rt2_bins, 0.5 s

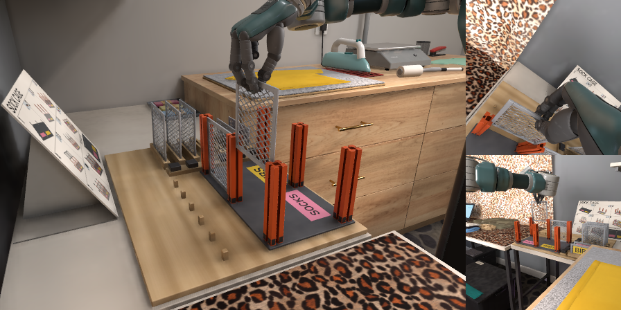R 678 -94 288, 7 -3 -100, 98 -16 7, 0, tips 14 38 123, 24 50 125, 6 51 125, -10 42 56, -22 41 51. Base. Camera 1011 380 401, -48 -79 -39, -85 52 -1

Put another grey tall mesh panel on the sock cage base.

0 127 125 61 133 127 128 255 129 128 128 128 128 128 128 128 128 128 128 128 128 128 128 128 128 128
